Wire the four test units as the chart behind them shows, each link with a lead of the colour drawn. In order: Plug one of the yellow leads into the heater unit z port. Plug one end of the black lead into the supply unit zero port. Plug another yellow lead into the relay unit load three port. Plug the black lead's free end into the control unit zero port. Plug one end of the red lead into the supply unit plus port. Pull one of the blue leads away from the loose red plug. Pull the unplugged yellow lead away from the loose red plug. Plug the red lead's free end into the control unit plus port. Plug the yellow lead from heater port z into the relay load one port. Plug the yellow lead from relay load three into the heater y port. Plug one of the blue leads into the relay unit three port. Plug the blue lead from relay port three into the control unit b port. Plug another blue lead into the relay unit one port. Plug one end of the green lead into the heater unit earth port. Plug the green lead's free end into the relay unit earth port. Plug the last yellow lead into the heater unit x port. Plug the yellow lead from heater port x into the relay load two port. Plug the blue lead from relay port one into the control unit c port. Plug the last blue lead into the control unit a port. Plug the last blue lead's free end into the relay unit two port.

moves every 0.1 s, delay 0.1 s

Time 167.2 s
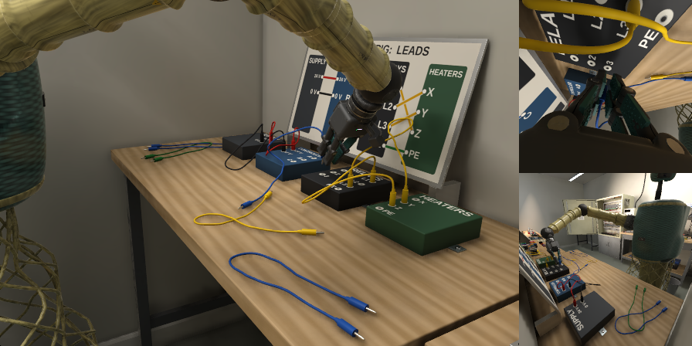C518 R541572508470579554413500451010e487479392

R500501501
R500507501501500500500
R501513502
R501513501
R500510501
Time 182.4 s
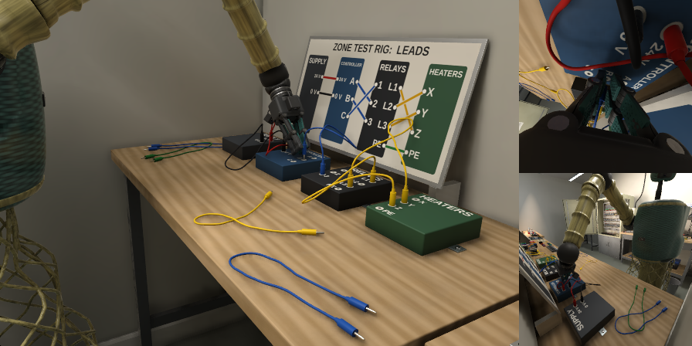C518 R527579551530578445587500549010e459447514

R500503500
hold
hold
R500501500505500503500
R500501500510500506500
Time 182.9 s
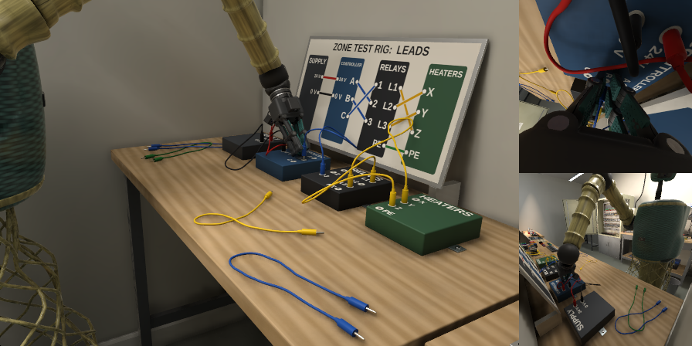C518 R527580551530579446587500549010e459448515

R500500500515500508500
R500500500517500509500e524490455
R500500500518500510500
R500501500518500511500
R500501500517500510500
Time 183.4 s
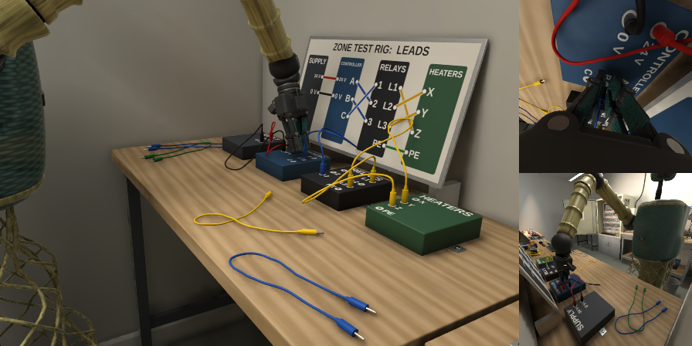C518 R527579551517594470587500549010e469443496

R500502500515500509500
R500506501509500506500e516508471
R499510501
R499513501
R499513501
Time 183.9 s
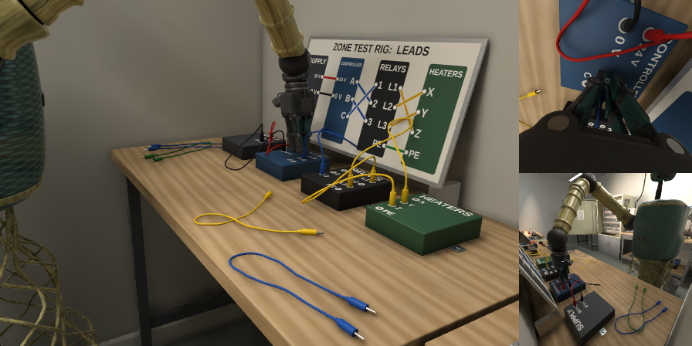C518 R527579551508599485587500549010e477444480

R500511500
R500510500502499501500
R500506500
R500503500
R500502500
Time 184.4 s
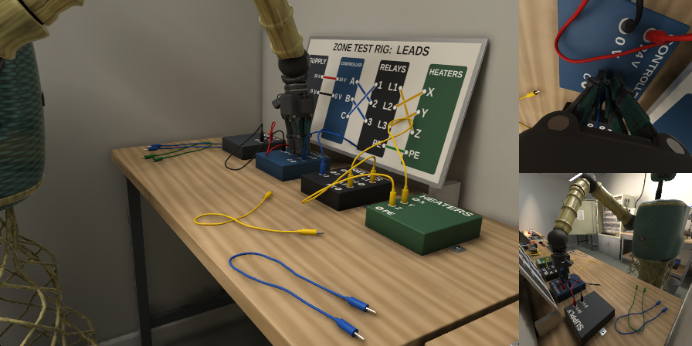C518 R527580551508599485587500549010e477444480

hold
hold
R500501500500500500510
R500501500500500500508
R500500500
